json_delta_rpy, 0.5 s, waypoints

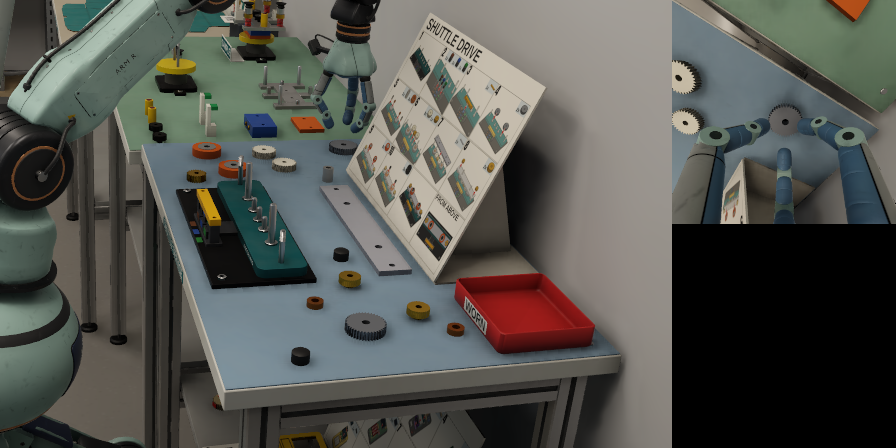R 530 286 56, -2 0 -100, 100 -1 -2, 37, tips 0 -27 146, 22 13 146, -23 14 146. Base. Camera -41 -1401 639, 29 87 -40, 95 -29 8

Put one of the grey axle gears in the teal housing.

{"arm": {"position": {"x": 0.0, "y": 0.0, "z": -13.0}, "rotation": {"roll": 0.1, "pitch": -0.2, "yaw": -0.2}, "thumb": {"thumb_x": 0.0, "thumb_y": 0.1, "thumb_z": 0.0}, "index": {"index_x": 0.3, "index_y": 0.1, "index_z": 0.1}, "middle": {"middle_x": 0.3, "middle_y": -0.4, "middle_z": -0.3}}, "base": {"forward": -0.1, "left": 0.0, "turn_left": 0.0}}
